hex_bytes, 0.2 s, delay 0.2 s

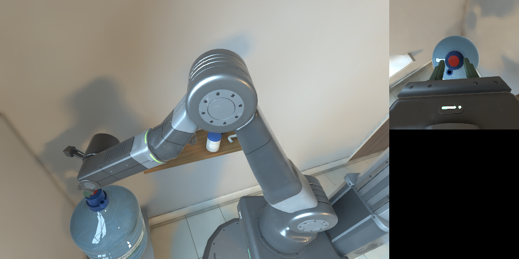R -313 601 353, -42 91 6, 15 0 99, 47. Base. Camera 1465, 4 67 74, 100 -6 0

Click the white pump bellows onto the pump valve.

6969426CA7A47EA8B24B4800800800
